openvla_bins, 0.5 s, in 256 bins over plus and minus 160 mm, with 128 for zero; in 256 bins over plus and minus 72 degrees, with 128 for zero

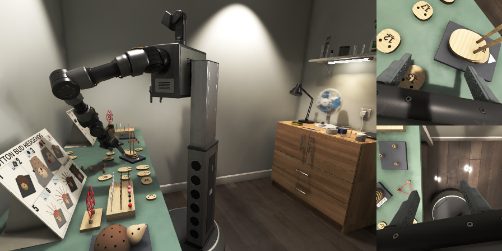R -270 -204 1622, -15 89 42, 85 -10 51, 72. L -442 156 1199, 28 67 69, 88 12 -47, 94. Base. Camera 480, 2 -98 -22

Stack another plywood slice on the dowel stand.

128 128 128 128 128 128 167 31 125 123 131 97 120 218 128 128 128
